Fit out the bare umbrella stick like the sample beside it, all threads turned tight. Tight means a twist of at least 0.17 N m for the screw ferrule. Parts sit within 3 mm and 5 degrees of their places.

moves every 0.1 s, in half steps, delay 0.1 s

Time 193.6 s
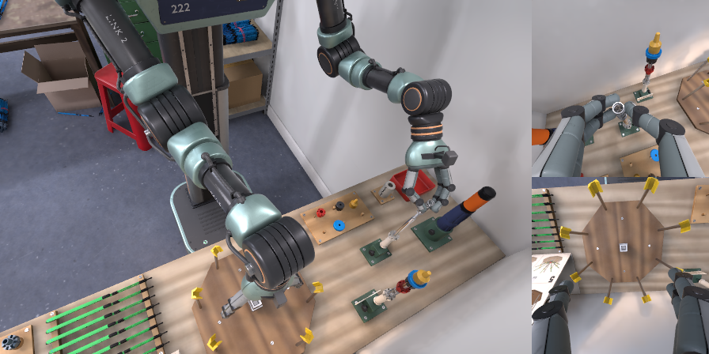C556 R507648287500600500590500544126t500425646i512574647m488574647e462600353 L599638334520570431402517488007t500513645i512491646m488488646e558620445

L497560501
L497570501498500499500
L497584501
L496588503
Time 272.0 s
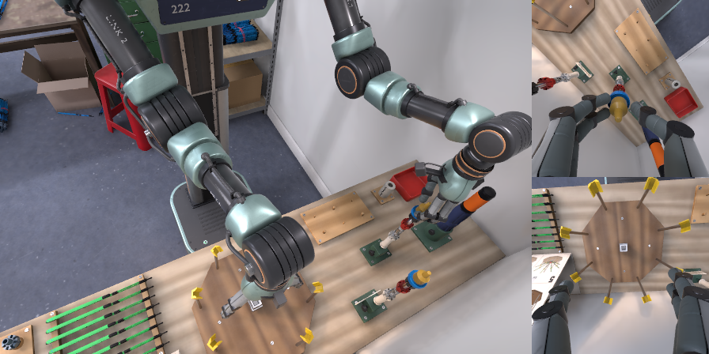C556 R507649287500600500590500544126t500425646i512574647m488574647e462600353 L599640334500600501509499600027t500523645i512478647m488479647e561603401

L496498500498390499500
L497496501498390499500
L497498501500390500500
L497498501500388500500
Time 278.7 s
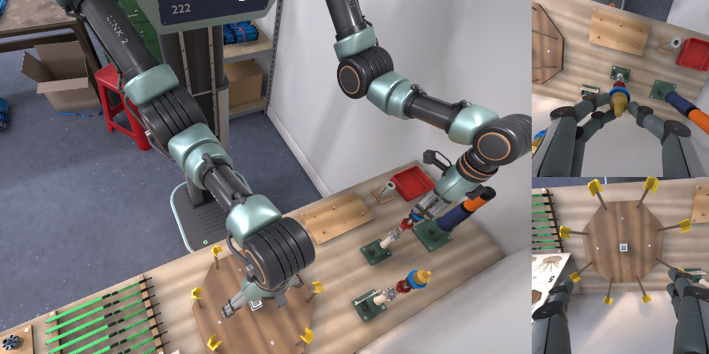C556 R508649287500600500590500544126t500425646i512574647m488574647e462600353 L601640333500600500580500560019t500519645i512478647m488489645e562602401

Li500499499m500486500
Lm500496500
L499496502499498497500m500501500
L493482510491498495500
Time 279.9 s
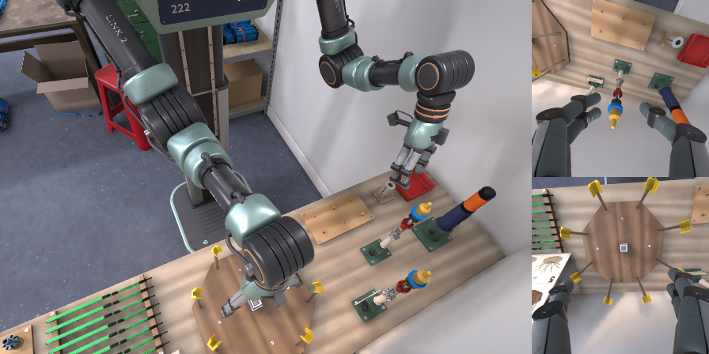C556 R507648288500600500590500544126t500425646i512574647m488574647e462600353 L589632355516594470580506559058t500538645i512463646m488463646e558620439

L476506541499500502500
L486498522
hold
L498498504
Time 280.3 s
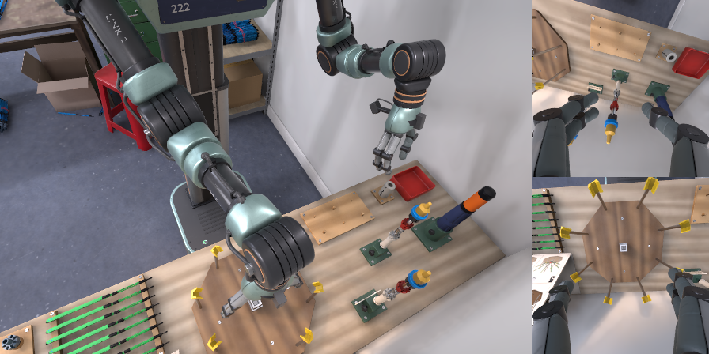C556 R507648287500600500590500544126t500425646i512574647m488574647e462600352 L585634362515594469580507559060t500538645i512462646m488462646e558620446

hold
hold
hold
hold
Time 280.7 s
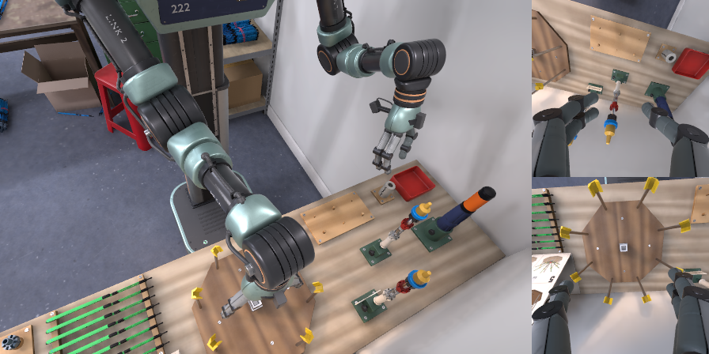C556 R507649287500600500590500544126t500425646i512574647m488574647e462600353 L585634362515594469580507559060t500538645i512462646m488462646e559620446

hold
hold
hold
hold
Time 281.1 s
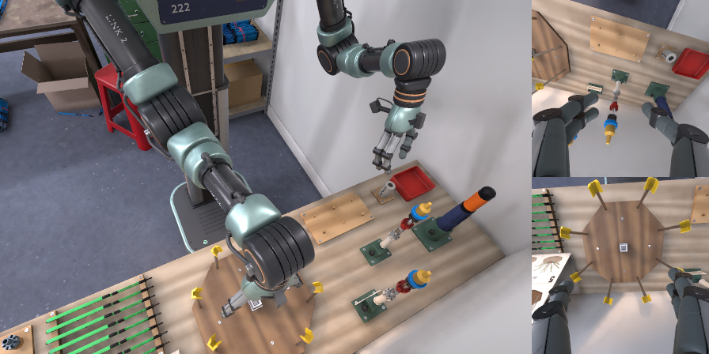C556 R507649287500600500590500544126t500425646i512574647m488574647e462600353 L585634362515594470580507559060t500538645i512462646m488462646e559620446

hold
hold
hold
hold
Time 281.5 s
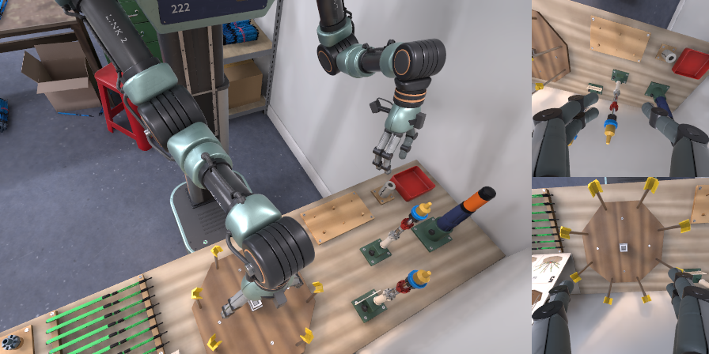C556 R507649287500600500590500544126t500425646i512574647m488574647e462600353 L585634362515594470580507559060t500538645i512462646m488462646e559620446

done
